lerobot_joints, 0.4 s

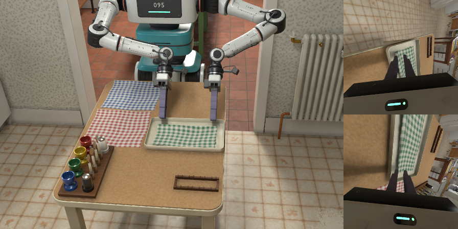R joints 83 2 -105 93 39 -80 12, 532 62 51, 67 1 -74, 74 1 67, 19. L joints 79 64 -104 122 -151 59 -9, 527 274 50, 67 1 -74, 74 1 67, 20. Torso joints 364. Base. Camera 1868 350 1017, -80 -15 -58, -15 99 -5
{"right_j1.pos": 82.8, "right_j2.pos": 1.6, "right_j3.pos": -105.5, "right_j4.pos": 93.0, "right_j5.pos": 39.2, "right_j6.pos": -80.4, "right_j7.pos": 12.0, "right_grip.pos": 15, "left_j1.pos": 79.4, "left_j2.pos": 64.1, "left_j3.pos": -104.2, "left_j4.pos": 122.2, "left_j5.pos": -151.4, "left_j6.pos": 58.6, "left_j7.pos": -8.5, "left_grip.pos": 15, "t1.pos": 364.5, "forward.pos": 0.0, "left.pos": 0.0, "turn_left.pos": 0.0}

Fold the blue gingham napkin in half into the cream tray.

{"right_j1.pos": 85.1, "right_j2.pos": 2.2, "right_j3.pos": -103.0, "right_j4.pos": 97.7, "right_j5.pos": 41.4, "right_j6.pos": -84.7, "right_j7.pos": 12.6, "right_grip.pos": 15, "left_j1.pos": 81.8, "left_j2.pos": 67.2, "left_j3.pos": -102.6, "left_j4.pos": 127.5, "left_j5.pos": -148.2, "left_j6.pos": 61.9, "left_j7.pos": -10.2, "left_grip.pos": 15, "t1.pos": 364.6, "forward.pos": -0.1, "left.pos": 0.0, "turn_left.pos": 0.0}
